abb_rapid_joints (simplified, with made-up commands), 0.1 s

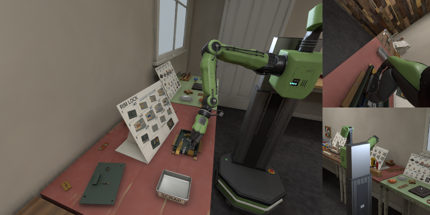R joints -53 116 105 -29 107, 482 -472 42, 9 -28 -96, 100 0 9, 37, tips 14 11 124, 16 81 125, 7 45 62, -11 43 56. Torso joints 612. Base. Camera 1128 -438 550, -84 -29 -45, -34 94 3
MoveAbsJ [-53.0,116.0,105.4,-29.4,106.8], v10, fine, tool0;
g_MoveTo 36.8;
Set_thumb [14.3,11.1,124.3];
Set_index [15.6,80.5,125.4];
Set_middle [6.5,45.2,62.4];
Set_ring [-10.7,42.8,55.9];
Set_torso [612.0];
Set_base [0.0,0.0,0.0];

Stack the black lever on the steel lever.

MoveAbsJ [-55.2,118.4,103.6,-27.7,109.4], v100, fine, tool0;
g_MoveTo 21.3;
Set_thumb [14.3,20.1,123.1];
Set_index [16.1,72.0,124.7];
Set_middle [6.6,44.3,63.0];
Set_ring [-10.8,42.8,55.8];
Set_base [-0.1,0.0,0.0];
